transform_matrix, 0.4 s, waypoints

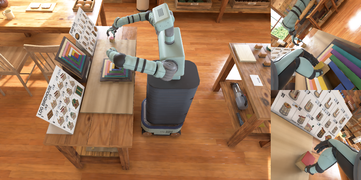R 544 -487 876, -1 1 -100, 90 -43 -1, 54, tips 13 6 105, 18 73 105, 3 73 105. L 455 -113 901, 0 0 -100, -1 100 0, 14, tips 12 -25 104, 17 -51 105, 3 -52 105. Base. Camera 256 1052 2048, 2 -60 -80, -100 -3 -1
right matrix: 0.433 0.901 -0.006 0.544 0.901 -0.433 0.006 -0.487 0.003 -0.008 -1.000 0.876; gripper: 0.054; thumb: 0.013 0.006 0.105; index: 0.018 0.073 0.105; middle: 0.003 0.073 0.105
left matrix: -1.000 -0.011 -0.001 0.455 -0.011 1.000 -0.001 -0.113 0.001 -0.001 -1.000 0.901; gripper: 0.014; thumb: 0.012 -0.025 0.104; index: 0.017 -0.051 0.105; middle: 0.003 -0.052 0.105
base: 0.000 0.000 0.000

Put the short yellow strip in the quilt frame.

right matrix: 0.434 0.901 -0.004 0.544 0.901 -0.434 0.001 -0.488 0.000 -0.004 -1.000 0.875; index: 0.018 0.072 0.105
left matrix: -1.000 -0.012 -0.001 0.455 -0.012 1.000 -0.001 -0.113 0.001 -0.001 -1.000 0.901; gripper: 0.001; thumb: 0.014 -0.043 0.098; index: 0.017 -0.038 0.101; middle: 0.003 -0.048 0.103
